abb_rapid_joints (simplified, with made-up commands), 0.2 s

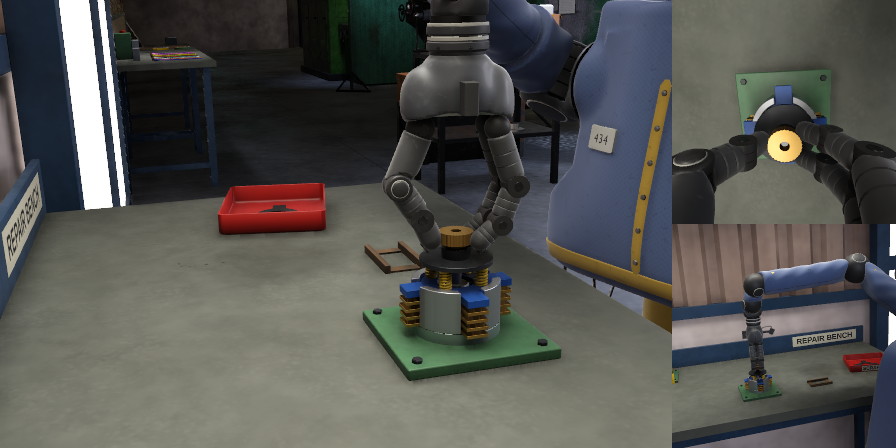R joints 124 -6 -101 79 -81 35 16, 702 273 120, 1 0 -100, -94 35 -1, 25, tips 0 -26 176, 15 21 177, -15 22 177. Torso joints 466. Base. Camera 1171 903 347, -45 -85 -27, -88 48 -4
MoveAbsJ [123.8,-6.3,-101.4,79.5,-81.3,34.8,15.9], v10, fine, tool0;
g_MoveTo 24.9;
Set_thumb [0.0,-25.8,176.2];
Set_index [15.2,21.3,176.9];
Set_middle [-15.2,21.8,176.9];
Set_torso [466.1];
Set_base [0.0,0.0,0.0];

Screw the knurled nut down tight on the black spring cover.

MoveAbsJ [122.4,-6.3,-99.4,78.7,-84.0,33.3,40.3], v40, fine, tool0;
g_MoveTo 10.4;
Set_thumb [0.0,-8.6,170.0];
Set_index [15.2,11.6,173.8];
Set_middle [-15.2,11.9,173.9];
Set_torso [465.1];
Set_base [-0.1,-0.1,0.0];
